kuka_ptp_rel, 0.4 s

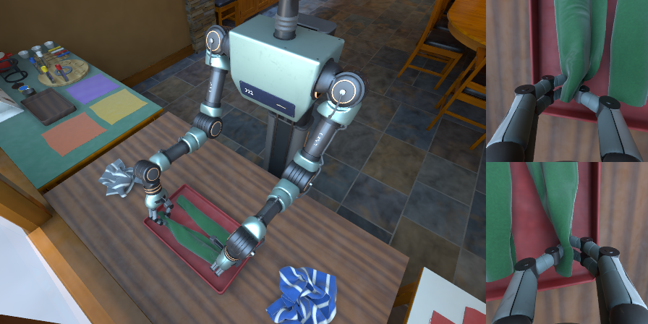R joints 23 -4 76 11 -87 1, 588 -145 826, 20 26 -94, 98 -1 21, 0, tips 0 -7 144, 12 9 146, -12 9 146. L joints 22 -4 78 11 -87 0, 583 148 826, 20 -26 -94, -98 1 -21, 0, tips 0 7 143, 12 -8 145, -12 -9 145. Torso joints 762. Base. Camera 726 361 1724, -49 -38 -78, -61 79 0

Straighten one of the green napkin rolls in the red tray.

R: PTP_REL {A1 -4.90, A2 0.18, A3 8.12, A4 1.08, A5 5.58, A6 -2.35}
R: SET_index({index_x 0.0, index_y -1.1, index_z -0.2})
L: PTP_REL {A1 -4.12, A2 0.37, A3 6.93, A4 1.59, A5 5.66, A6 -2.17}
